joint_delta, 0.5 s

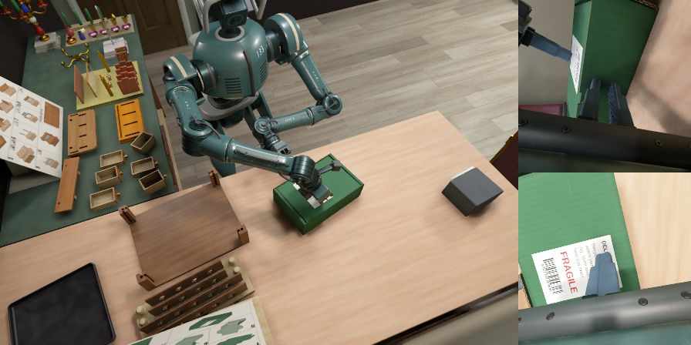R joints 100 17 -108 61 120 -63 -52, 601 -34 94, 9 38 -92, 100 -2 9, 0. L joints 53 9 -90 111 -19 -102 -4, 460 -36 50, 95 1 -32, -32 0 -95, 13. Torso joints 320. Base. Camera 939 -449 968, -50 28 -82, 55 83 -5

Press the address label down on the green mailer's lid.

R509549496626545448536501 L502500503498503502499501 T498 B500500500
